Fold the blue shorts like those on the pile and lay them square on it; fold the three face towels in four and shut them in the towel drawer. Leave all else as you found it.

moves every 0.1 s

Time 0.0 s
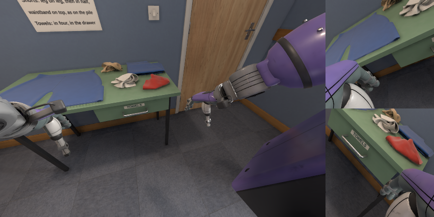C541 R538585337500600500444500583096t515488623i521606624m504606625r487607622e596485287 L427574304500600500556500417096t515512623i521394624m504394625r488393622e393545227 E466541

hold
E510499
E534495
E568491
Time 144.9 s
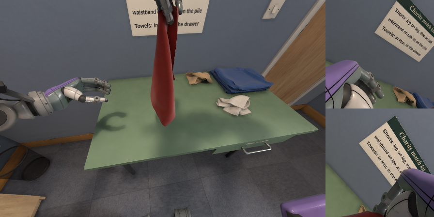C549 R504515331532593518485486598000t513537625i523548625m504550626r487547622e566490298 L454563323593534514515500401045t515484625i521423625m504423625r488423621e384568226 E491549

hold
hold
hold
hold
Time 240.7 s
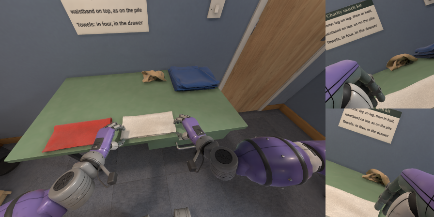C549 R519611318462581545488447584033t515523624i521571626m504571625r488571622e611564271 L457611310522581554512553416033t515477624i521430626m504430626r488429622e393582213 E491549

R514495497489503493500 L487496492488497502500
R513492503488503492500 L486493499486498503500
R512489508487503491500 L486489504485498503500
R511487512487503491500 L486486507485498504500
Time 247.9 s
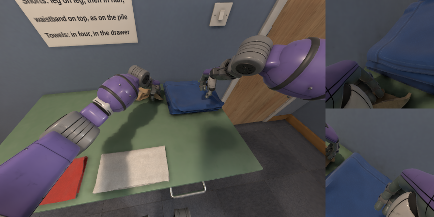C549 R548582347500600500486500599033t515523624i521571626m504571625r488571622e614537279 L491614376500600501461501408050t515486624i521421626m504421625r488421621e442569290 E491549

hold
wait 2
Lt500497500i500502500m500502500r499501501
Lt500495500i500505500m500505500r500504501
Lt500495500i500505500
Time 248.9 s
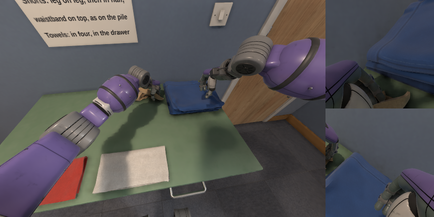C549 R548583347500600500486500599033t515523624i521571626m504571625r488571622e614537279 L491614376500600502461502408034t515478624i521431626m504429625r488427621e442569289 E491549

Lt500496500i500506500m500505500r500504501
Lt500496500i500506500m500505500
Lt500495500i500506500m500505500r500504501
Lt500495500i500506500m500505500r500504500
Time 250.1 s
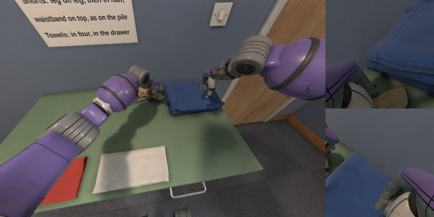C549 R548583347500600500486500599033t515523624i521571626m504571625r488571622e614537279 L491614376500600502461501408004t515465625i521449626m504444626r488440621e442569289 E491549

Lt500492499m500506500r499503501
Lt500496499i500503499m500506500r500503501
Li499502499m501506499r500503501
Lt500495498r500504501
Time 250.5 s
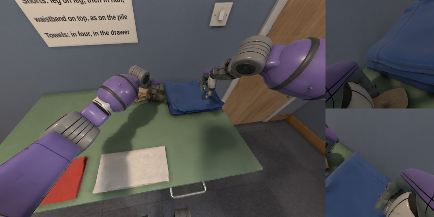C549 R548583347500600500486500599033t515523624i521571626m504571625r488571622e614537279 L491614376500600501461501408001t515465626i521448626m504449626r488446621e442569290 E491549

Lt501487496i499506498m501502498r500508501
Lt501480494i499510497m500503498
Lt502476492i499513495m500504498
Lm500504498r500502499
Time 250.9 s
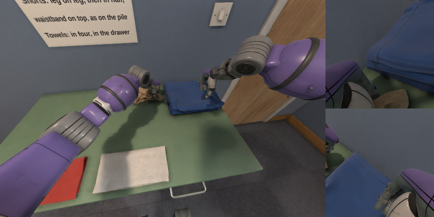C549 R548583347500600500486500599033t515523624i521571626m504571625r488571622e614537279 L491614376499600501461501408000t515464626i521449626m504450625r488453621e442569290 E491549

Lr500501499
Lt502476491m500505498
hold
Li498512495r500499501
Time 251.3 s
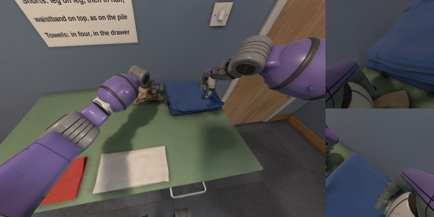C549 R548583347500600500486500599033t515523624i521571626m504571625r488571622e614537279 L491615376499600501461501408000t515464626i522450625m503450625r488454620e442569290 E491549

hold
hold
hold
hold
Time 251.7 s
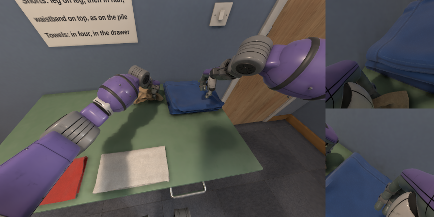C549 R548583347500600500486500599033t515523624i521571626m504571625r488571622e614537279 L491615376499600501461501408000t514463626i520449626m503450625r488453620e442569290 E491549

hold
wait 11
L498500498
L498495498
L497488498
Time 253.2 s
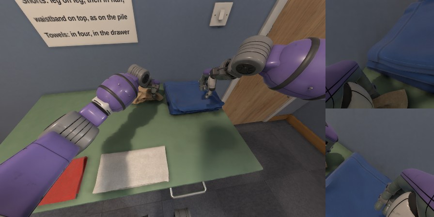C549 R548583347500600500486500599033t515523624i521571626m504571625r488571622e614537279 L490613375499600501461500408000t514463625i520448626m503450625r488453621e442569289 E491549

L496482497m501505498
L496479497r500501500
L496479497499499499500
L495479496499499498500
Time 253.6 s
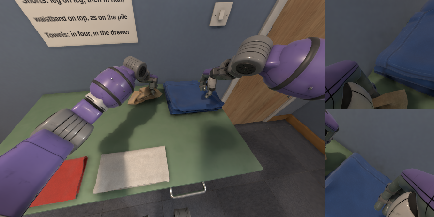C549 R548583347500600500486500599033t515523624i521571626m504571625r488571622e614537279 L489604374501600500462500408000t514463625i520448626m503450625r488453621e439567290 E491549

L494480495499498497500e488493500
L494481494498497495500r500501500
L494482494498497494500
L493482493497496493500
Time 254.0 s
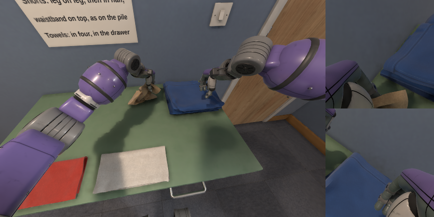C549 R549583347500600500486500599033t515523624i521571626m504571625r488571622e614537279 L486596371508600498466501406000t514463625i520448626m503450625r488454621e433565289 E491549

L492482493497495493500
L493485494498496494500r500501500
L495490496498498496500
L497495498499499498500
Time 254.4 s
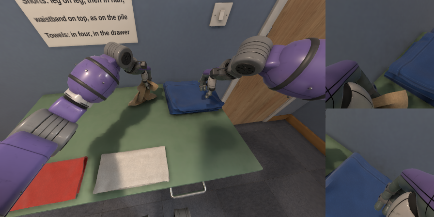C549 R549583347500600500486500599033t515523624i521571626m504571625r488571622e614537279 L484590369516599495471500404000t514463625i520448626m503450625r488455621e430565288 E491549

hold
hold
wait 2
L499495499499500498500
L497488498499499495500
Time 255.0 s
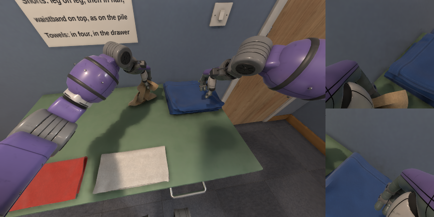C549 R548583347500600500486500599033t515523624i521571626m504571625r488571622e614537279 L484589368517598495471500404000t514463625i520448626m503450625r488455621e429565288 E491549

L495480497499498493500
L494476496499498491500
L494474495499499491500
L494474495499499491500
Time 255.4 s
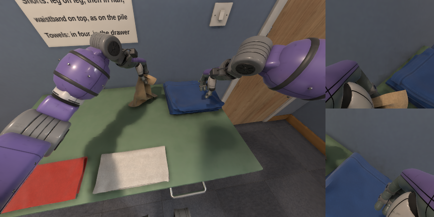C549 R548583347500600500486500599033t515523624i521571626m504571625r488571622e614537279 L482579367529595494473502404000t514463625i520448626m503450625r488455621e426564287 E491549

L494473495499498491500
L494473494499498491500
L495474493499498492500
L495474493499498493500
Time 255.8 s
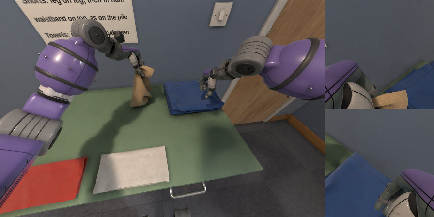C549 R548583347500600500486500599033t515523624i521571626m504571625r488571622e614537279 L480568364542591494477504403000t514463625i520448626m503450625r488455621e422562286 E491549

L495474493499498493500
L495473493499498493500
L495474492500498493500
L495474491500498494500
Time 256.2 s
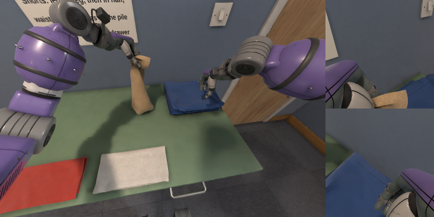C549 R548583347500600500486500599033t515523624i521571626m504571625r488571622e614537279 L478556361551586495480506402000t514463625i520448626m503450625r488455621e420560286 E491549

L495475491499498494500e493493499
L496474491499498494500e492492499
L496474490500498494500
L496476490500497495500
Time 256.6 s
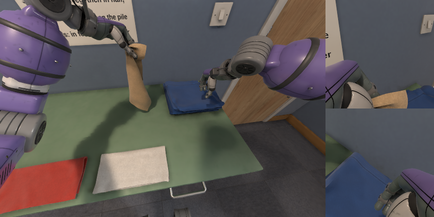C549 R549583347500600500486500599033t515523624i521571626m504571625r488571622e614537279 L476544357559581496484507401000t514463625i520448626m503450625r488455621e417557285 E491549

L497475489500497495500
L497476489500498495500
L496475488500498495500
L496475488500497496500
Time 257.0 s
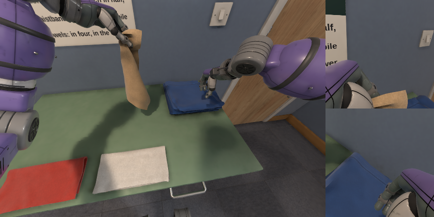C549 R548583347500600500486500599033t515523624i521571626m504571625r488571622e614537279 L475533352565576499489508401000t514463625i520448626m503450625r488455621e415555285 E491549

L497476487500497496500
L498476487500498496500
L497476487500498496500
L497476487500497497500
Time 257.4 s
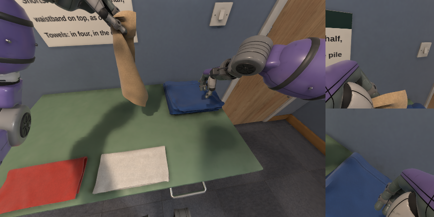C549 R549583347500600500486500599033t515523624i521571626m504571625r488571622e614537279 L474522347569572502493509401000t514463625i520448626m503450625r488455621e413551285 E491549

L498481489500497498500
L499487492
L499493496500500499500
L500498498500500499500
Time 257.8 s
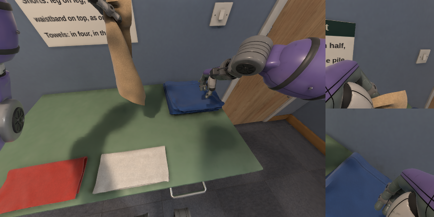C549 R549583347500600500486500599033t515523624i521571626m504571625r488571622e614537279 L473516343571571504496509400000t514462625i520448626m503450625r488455621e412548285 E491549

hold
L500500500
hold
hold
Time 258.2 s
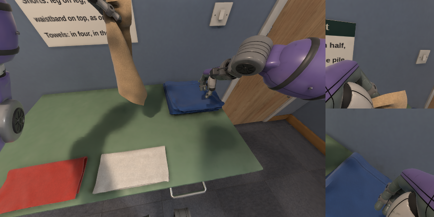C549 R548583347500600500486500599033t515523624i521571626m504571625r488571622e614537279 L473516343571570504497509400000t514462625i520448626m503450625r488455621e412549285 E491549

B498498500
B494493500
B490487500
B486483500
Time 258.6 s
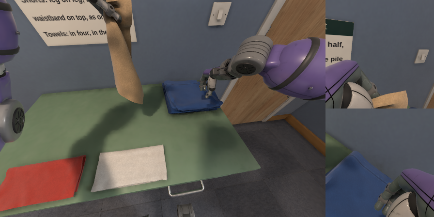C549 R549583347500600500486500599033t515523624i521571626m504571625r488571622e614537279 L473516343571570504496509400000t514462625i520448626m503450625r488455621e412549285 E491549

B482478500
B480474500
B477471500
B474468500
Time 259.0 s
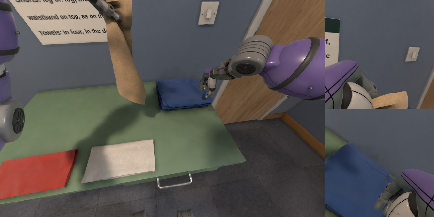C549 R549583347500600500486500599033t515523624i521571626m504571625r488571622e614537279 L473516343571570504496509400000t514462625i520448626m503450625r488455621e412549285 E491549

B472466500
B472464500
B471463499
B471463499
